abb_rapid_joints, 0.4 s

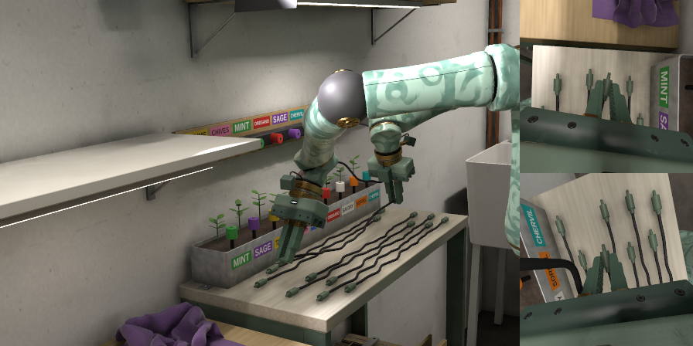R joints 84 29 -104 83 -143 105 -60, 504 -234 933, 2 -36 -93, -100 6 -4, 12. L joints 91 33 -118 87 -142 99 -69, 506 307 933, 8 49 -87, 98 -18 0, 12. Torso joints 408. Base. Camera -202 1384 1362, 57 -80 -20, -82 -57 -4
T_ROB_R: MoveAbsJ [83.8,28.9,-104.4,82.9,-142.6,105.4,-60.3], vmax, fine, tool0;
T_ROB_R: g_MoveTo 11.7;
T_ROB_L: MoveAbsJ [90.9,33.1,-118.5,86.6,-142.2,98.6,-68.9], vmax, fine, tool0;
T_ROB_L: g_MoveTo 11.6;
Set_torso [408.4];
Set_base [0.0,0.0,0.0];

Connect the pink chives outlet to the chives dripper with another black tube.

T_ROB_R: MoveAbsJ [82.5,43.9,-96.9,112.0,-142.3,103.9,-43.0], vmax, fine, tool0;
T_ROB_R: g_MoveTo 0.0;
T_ROB_L: MoveAbsJ [100.0,42.3,-124.6,114.7,-148.9,105.1,-65.6], vmax, fine, tool0;
T_ROB_L: g_MoveTo 0.4;
Set_base [-0.1,0.0,0.0];
